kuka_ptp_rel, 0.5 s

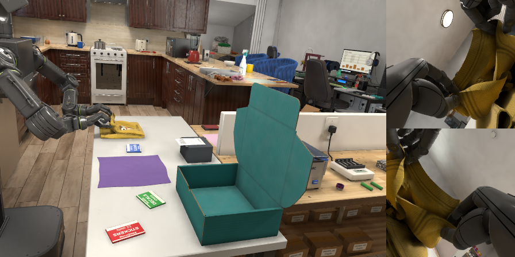R joints 48 40 -101 118 -56 -77 89, 481 -65 844, 86 0 -51, 48 36 80, 0, tips 13 33 103, 14 45 104, 5 38 53, -9 36 47, -18 35 43. L joints 45 41 -99 119 -58 -77 87, 475 67 844, 86 0 -51, -47 35 -81, 0, tips 14 -39 102, 19 -51 106, 3 -48 105, -11 -43 102, -23 -45 92. Torso joints 672. Base. Camera 451 -1446 1302, 29 90 -31, 96 -28 9

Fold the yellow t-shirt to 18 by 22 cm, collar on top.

R: PTP_REL {A1 -0.66, A2 0.00, A3 0.27, A4 -0.17, A5 -0.73, A6 0.06, A7 -0.01}
L: PTP_REL {A1 -1.02, A2 -0.10, A3 0.68, A4 -0.19, A5 -0.83, A6 0.24, A7 -0.18}
